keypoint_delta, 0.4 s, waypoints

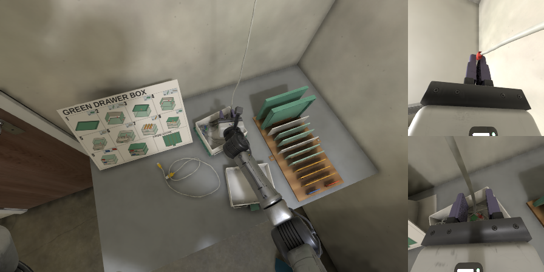R 97 685 403, -11 32 94, 99 0 12, 38. L 69 -344 390, 56 -66 50, -46 26 85, 5. Base. Head 17 66. Camera 802, 0 91 41, 100 0 0

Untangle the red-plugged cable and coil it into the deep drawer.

R499399506493500500507500502 L500503500502499496498501504 B500500500
